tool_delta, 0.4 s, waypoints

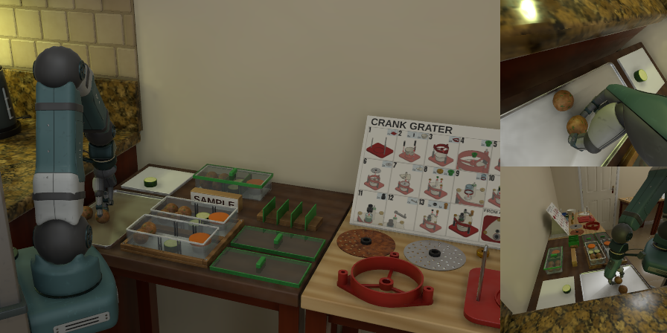R -406 766 1564, -3 89 -46, 4 46 89, 19, tips 15 23 124, 15 71 125, 7 43 68. Base. Camera 797, 0 38 93, 100 1 0

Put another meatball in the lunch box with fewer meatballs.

R500486475500500501485t500506499i500496499m500501497
